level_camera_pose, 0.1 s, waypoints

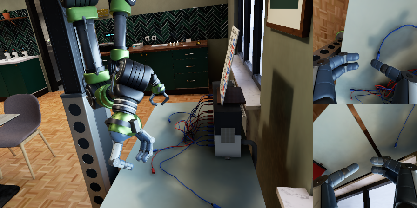R -93 361 502, 13 99 -8, 64 -2 77, 25, tips 0 -22 129, 12 20 131, -12 20 130. L -47 573 1438, -6 99 -12, 100 7 6, 24, tips 0 21 130, 12 -20 130, -12 -20 130. Base. Camera 679, -4 36 93, 99 11 0
R477590375513599492564498577025t500500500i500500500m500500500 L488643609494599488600507506024t500500500i500500500m500500500 B500500500

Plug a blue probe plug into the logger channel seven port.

R477590376513599491564498577025i500500499m500499500 L496648608494599487600507506024i500501500
